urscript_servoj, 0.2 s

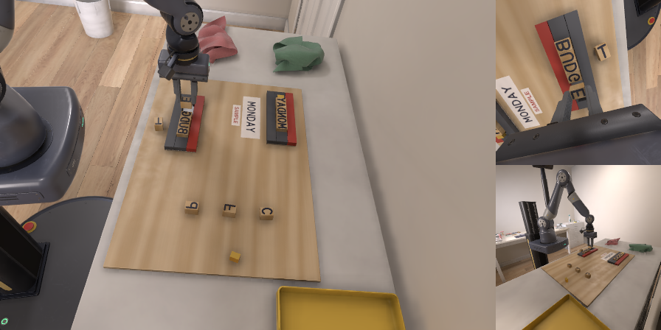R joints -24 39 103 1 38 123, 416 158 69, 0 0 -100, -98 18 0, 27. Torso joints 521. Camera 414 -495 647, 17 59 -79, 98 -15 10
servoj([-0.4134, 0.6842, 1.8010, 0.0095, 0.6562, 2.1553])
rq_move(193)
set_torso([0.521])

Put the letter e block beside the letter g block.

servoj([-0.4096, 0.6829, 1.8014, 0.0091, 0.6572, 2.1512])
rq_move(211)
